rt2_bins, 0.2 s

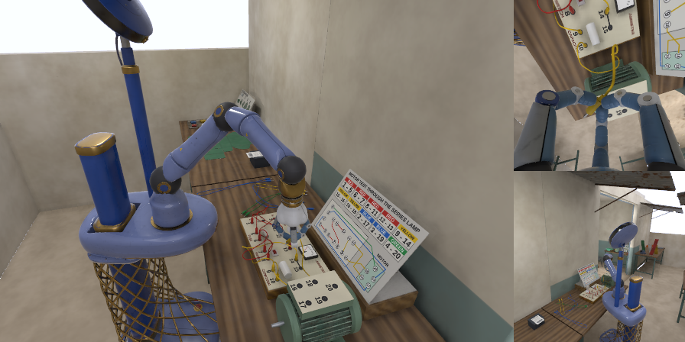R 510 -232 302, 8 4 -100, 86 -50 4, 7, tips 0 -13 132, 7 8 130, -6 8 130. Base. Camera 422 -904 909, -3 88 -48, 100 3 1

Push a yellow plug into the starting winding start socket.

0 151 122 136 151 87 124 255 128 128 128 128 128 128 128 128 128 128 128 128
